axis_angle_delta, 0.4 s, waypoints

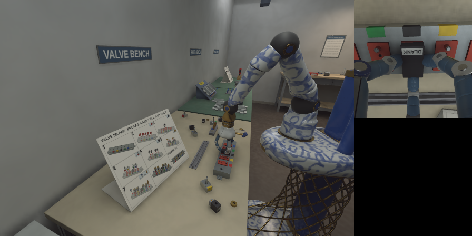R 411 2 53, 0 0 -100, 78 62 0, 29, tips 0 -24 146, 20 11 146, -18 11 145. Base. Camera 632 798 565, 5 -92 -38, -100 -6 1

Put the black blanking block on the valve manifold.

position: -0.1 0.0 -1.1; gripper: 1.2; thumb: 0.0 2.2 -1.1; index: -2.7 -1.5 -1.7; middle: 2.4 -1.5 -1.6
base: 0.0 0.0 0.0
